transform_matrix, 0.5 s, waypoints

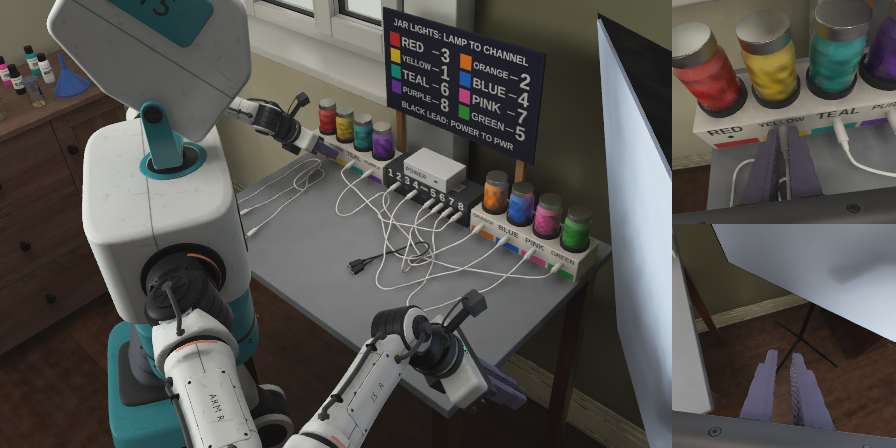R 470 -350 952, 65 0 -76, 0 -100 0, 17. L 433 581 825, 62 32 -71, 46 -89 0, 11. Base. Camera 120 -908 1801, 16 77 -62, 96 -27 -9
right matrix: 0.763 -0.003 0.647 0.470 -0.004 -1.000 0.000 -0.350 0.647 -0.002 -0.763 0.952; gripper: 0.017
left matrix: 0.634 0.461 0.621 0.433 0.328 -0.887 0.324 0.581 0.700 -0.002 -0.714 0.825; gripper: 0.011
base: 0.000 0.000 0.000

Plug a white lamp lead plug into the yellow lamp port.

right matrix: 0.763 -0.003 0.647 0.471 -0.003 -1.000 0.000 -0.350 0.647 -0.002 -0.763 0.952
left matrix: 0.622 0.463 0.632 0.436 0.327 -0.886 0.327 0.583 0.711 0.004 -0.703 0.826; gripper: 0.000
